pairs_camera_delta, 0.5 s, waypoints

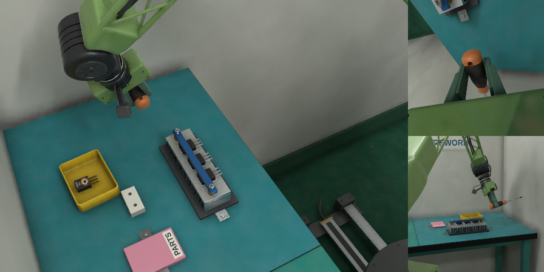R -140 -86 947, 24 26 94, -84 54 6, 33. Base. Camera 769, -1 -65 -76

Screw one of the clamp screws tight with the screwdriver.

position x=+4 y=-16 z=-15 rotation rx=+7.8 ry=-2.4 rz=-35.6 grip=-31 | base forward=+0 left=+0 turn_left=+0.0
